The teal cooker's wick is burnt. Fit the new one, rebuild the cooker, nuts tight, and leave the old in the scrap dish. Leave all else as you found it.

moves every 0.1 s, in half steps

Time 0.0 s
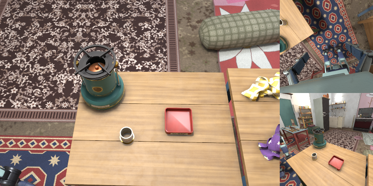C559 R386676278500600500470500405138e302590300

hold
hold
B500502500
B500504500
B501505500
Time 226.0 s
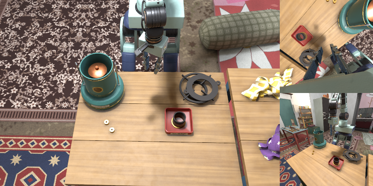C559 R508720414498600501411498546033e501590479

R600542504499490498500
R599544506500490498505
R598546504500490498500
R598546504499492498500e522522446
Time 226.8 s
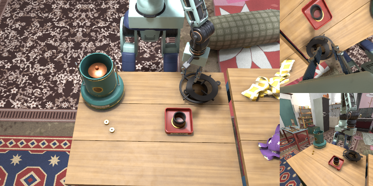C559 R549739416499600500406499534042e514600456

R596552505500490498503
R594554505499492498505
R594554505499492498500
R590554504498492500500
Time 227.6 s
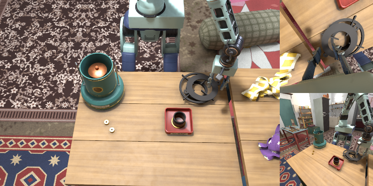C559 R584762418499600500403499525047e541619443

R509510498
hold
hold
hold
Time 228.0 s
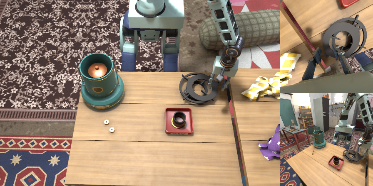C559 R585763418500600500403500525047e542620443

hold
R500518500e503514488
R500536500500498500500
R502540500
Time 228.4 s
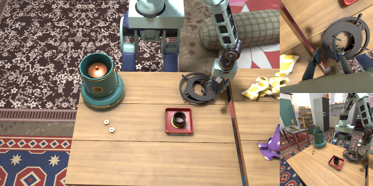C559 R585768418500600500403500524047e543623441

R502532500
R500518500
hold
R500500500
R500500500500500500460
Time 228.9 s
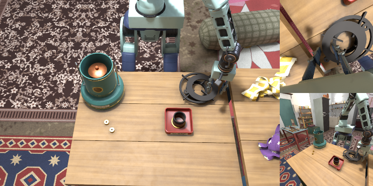C559 R585771418500600500403500524047e545626439

R500500500500500500460
R500500500500500500460
R500500500500500500460
hold
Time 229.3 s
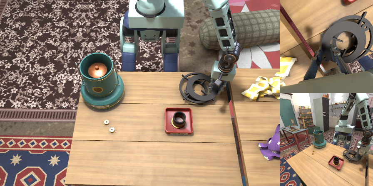C559 R585771418500600500403500524028e545626439

hold
R500496500
R500482500
R498462500
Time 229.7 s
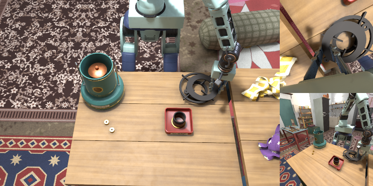C559 R585771418500600500403500524028e544625440

R492436500
R484418500
R465408500501504502500
R445410497501506502500
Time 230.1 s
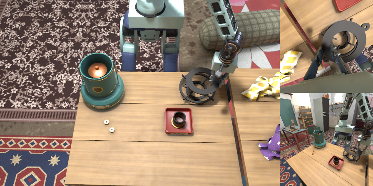C559 R581753418500600500403500525028e536613446

R431414497502506500500
R422422497501508502500e426448541
R415430495501508502500e431454547
R408436496501508502500e439458553
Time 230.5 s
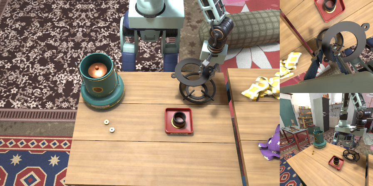C559 R565736417501600500405501530028e520601456

R404440497501508502500
R404444497501508502500
R403448494501508502500
R400452496501506502500
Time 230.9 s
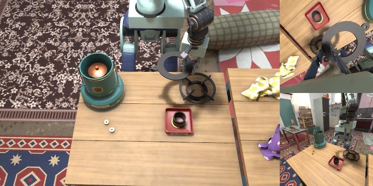C559 R543724416501600500407501536028e509593470

R400456496501506502500
R398458495501508502500
R396460497501508502500
R396464495501508504500
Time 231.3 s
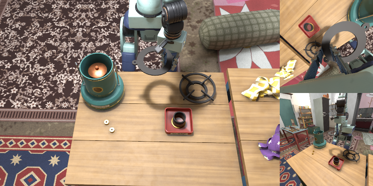C559 R521715416501600500409501541028e504589482

R396466495501508504500
R392468494501508502500
R392474496501508502500
R392478494501508504500
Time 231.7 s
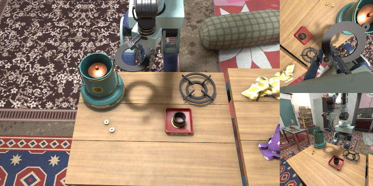C559 R497708415501600500411500546028e502588487

R392480494501508504500
R390486495500508502500
R392496496500506502500
R394506494501506502500
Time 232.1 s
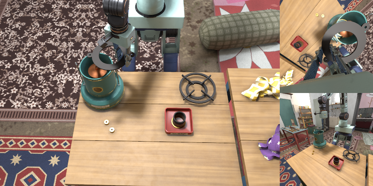C559 R473705414500600500414500551028e497589485

R411524494
R433538498501504502500
R463538499499502504500
R488530499
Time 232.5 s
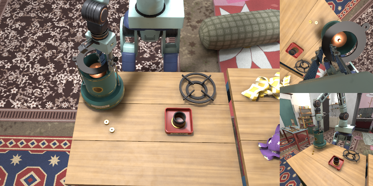C559 R458713413500600501415500553028e490592478

R500516500
R502504499
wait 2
R500498500
hold
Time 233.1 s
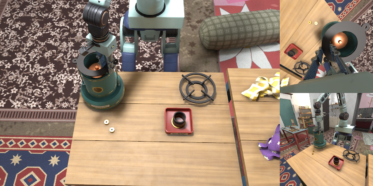C559 R458715413499600500415499553028e489592476

hold
R499500504
R498502508
R499504506e491500502
R500506502e490502500
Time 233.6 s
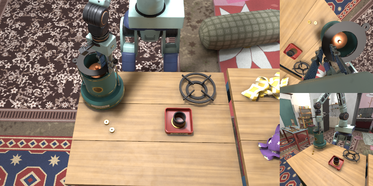C559 R458716414499600500415499553028e488592477

R498508500e495504495
R500508500
R500508500
R500508500
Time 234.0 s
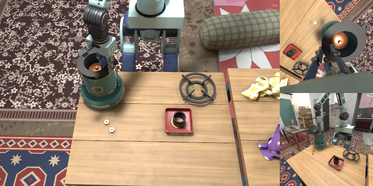C559 R458718414499600500415499553028e487593476

R500508500
R500506500
R500506500
R500506500
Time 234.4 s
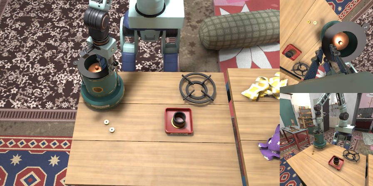C559 R458720414499600500415499553028e486593475

R500504502
hold
hold
hold
R500500500
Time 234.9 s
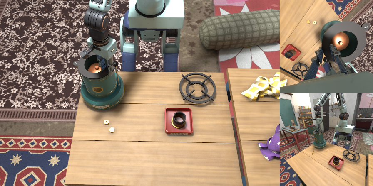C559 R458721414499600500415499553028e486593475

hold
R500502500501502502500
R500504502
R500504500
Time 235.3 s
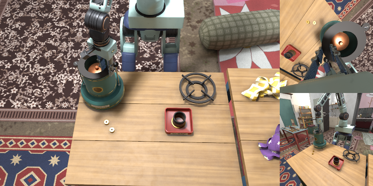C559 R458722414499600501416499554028e486594474

R498502500
R500500500
R501498502
hold
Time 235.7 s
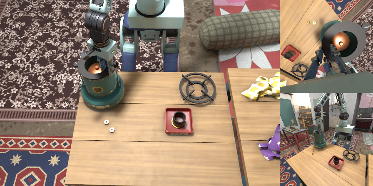C559 R458722414499600500416499553028e486594474

R502498500
R500498500
R498498501
hold
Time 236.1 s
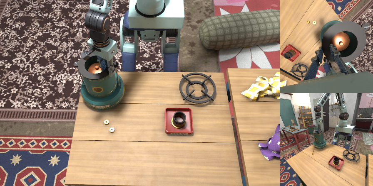C559 R458722414499600501416499553028e486594474

hold
R500502500
R500504500
R501504502
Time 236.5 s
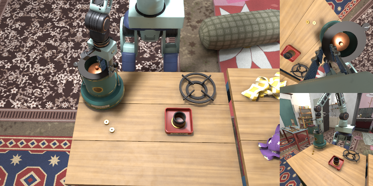C559 R458722414499600500416498554028e486594473

hold
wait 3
R500502500502500500500
hold
R500502500500500498500
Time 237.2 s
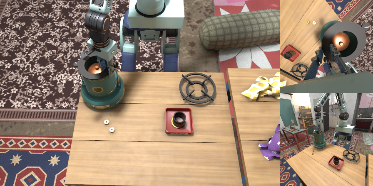C559 R458722414499600500416499553028e486594473

hold
R500504500
hold
R500504500500500500500
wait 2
R500498500
hold
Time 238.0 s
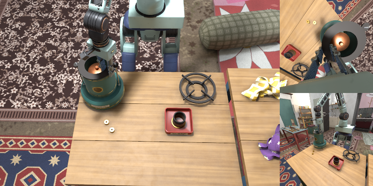C559 R458722414500600500415500553028e485594474

hold
hold
R500500500500500500520
hold
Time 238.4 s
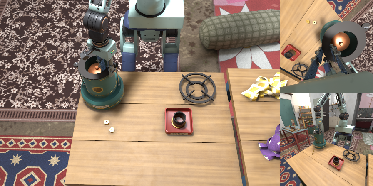C559 R458722414500600500415500553035e485594474

hold
hold
hold
R500490500
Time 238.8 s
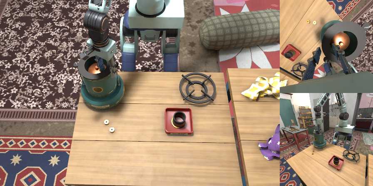C559 R458722414500600500415500553048e485594474

R500474500
R500454498500498500500
R501438494500496498500
R501444478500490498500
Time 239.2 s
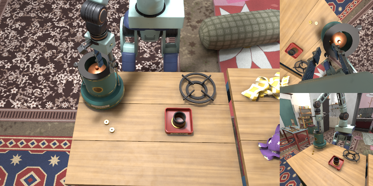C559 R458711413501600500414501551048e488592478

R502464457500480500497
R502496433502466500500
R500522418500454500500
R501544414500446500500
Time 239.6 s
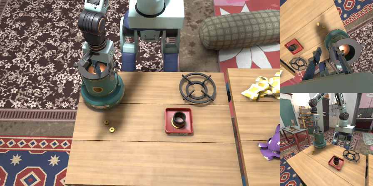C559 R458712398501600501403500525045e484596470

R502558416498442500497
R501570422498442500500
R501576430498442501500
R500582440498444501500
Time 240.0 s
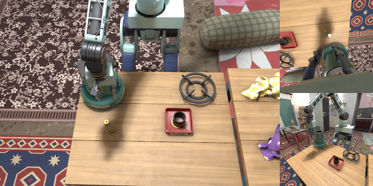C559 R458727381500600501402501481042e476607454

R501588447498444500496
R499594454498442500500
R501596463498442501500
R501598469496442501500e467568461
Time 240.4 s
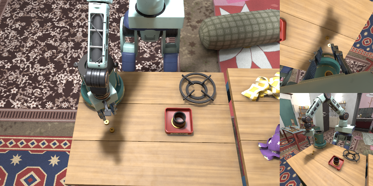C559 R458748372500600501419501441038e469622441

R500596475496446499500
R498590485498456500500
R500576492498468501497
R501558496498480501500
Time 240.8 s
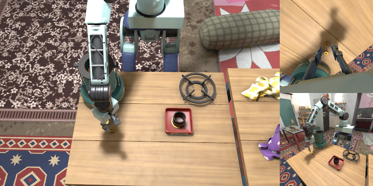C559 R458765369500600500439500421038e463636434

R498538500500492500497
R500520500
hold
R500500500
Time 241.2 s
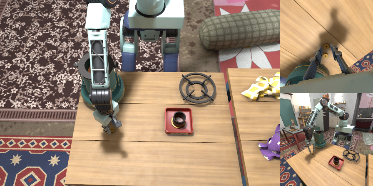C559 R458770369500600500442500418035e463640433

hold
hold
R500514500
R500528500
R500534500
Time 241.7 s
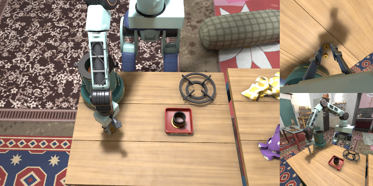C559 R458773369500600500442501418035e463642432

R502528500500500500465
R502516500
hold
R500500500
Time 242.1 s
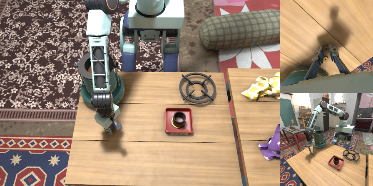C559 R458777369500600500442501418021e463645430

hold
hold
R500498500
R500484500
